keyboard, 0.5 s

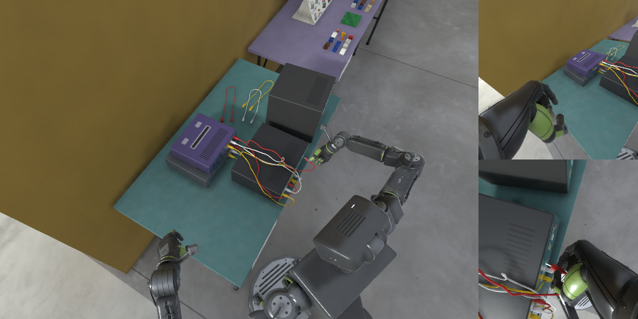R 344 1269 735, -75 54 -38, 32 81 49, 0, tips 18 35 106, 19 56 108, 6 45 62, -10 43 56, -22 41 51. L -182 972 248, 33 91 26, 62 0 -79, 11, tips 18 -28 106, 18 -65 107, 6 -44 74, -10 -40 66, -21 -39 59. Base. Camera 1391, 0 86 51, 100 0 0

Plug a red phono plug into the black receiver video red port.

R> a9 f53 s39 k1 e2 j4 x1
